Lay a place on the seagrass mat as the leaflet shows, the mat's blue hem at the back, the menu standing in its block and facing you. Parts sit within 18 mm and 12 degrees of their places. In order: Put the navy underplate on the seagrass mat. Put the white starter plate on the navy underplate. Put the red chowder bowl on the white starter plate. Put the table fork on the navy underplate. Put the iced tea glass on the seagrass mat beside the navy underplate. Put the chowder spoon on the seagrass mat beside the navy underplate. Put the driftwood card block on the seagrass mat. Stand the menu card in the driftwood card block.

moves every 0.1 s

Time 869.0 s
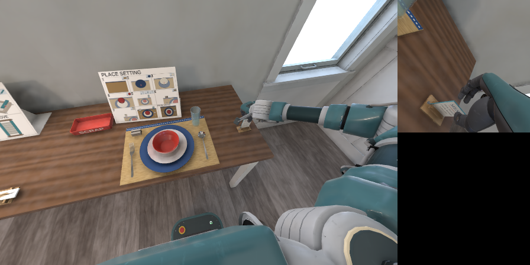C555 R563644374532594514470496595024t515527624i524567626m506566625r490540566l479539560e606558292

R506518503500500500500
R505516502
R504513501
R502507500
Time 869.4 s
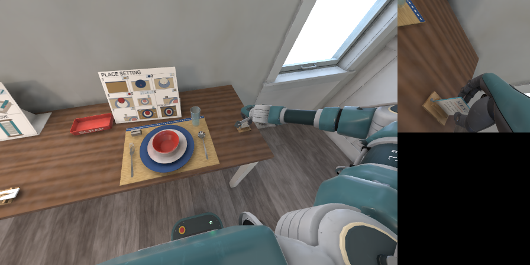C555 R565651375532594513470496595024t515527624i524567626m506566625r490540566l479539560e605560293

R500502499500500500500
hold
Rt500502500i500496500m500497500
R499499499t500505500i500494500m500495500
Ri500494500m500495500
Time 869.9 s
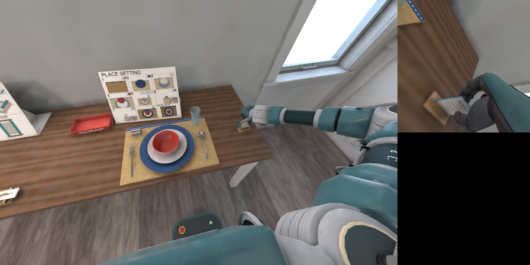C555 R565651375532594513470497595017t515530624i524562626m506563625r490540566l479539560e605561294

Rt500504500i500494500m500495500
Rt500504500i500494500m500495500
Rt500504500i500494500m500495500
Rt500504500i500493500m500495500
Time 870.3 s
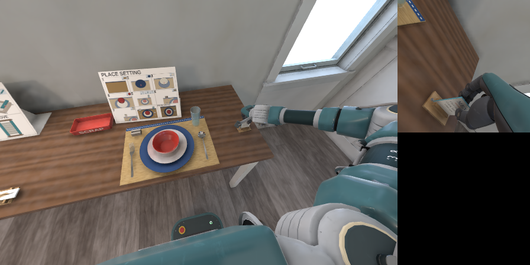C555 R565651376532594513470497595006t515535624i524555626m506557625r490540566l479539560e605561294

Rt500504500i500494499m500495500
Rt500504500m500495500
Rt500501500m500499500
Rt500505498i499496499m500499499r500500499l500501499
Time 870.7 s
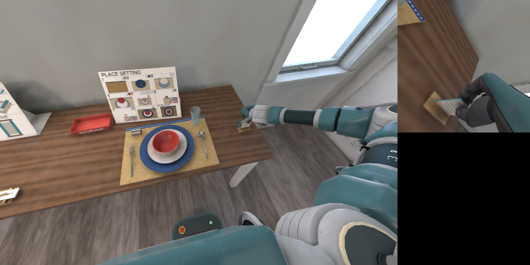C555 R565651376532594513470497595001t515536625i524552626m506553625r490540566l479539560e605561294

Rt501509497i498493498m500498498r500500497l501500497
Rt501511496m500496497l501501497
Ri498492497m500497498r500500497
Rt501511496m500497498r500500497l501500497
Ri497492497m500497499l500500498
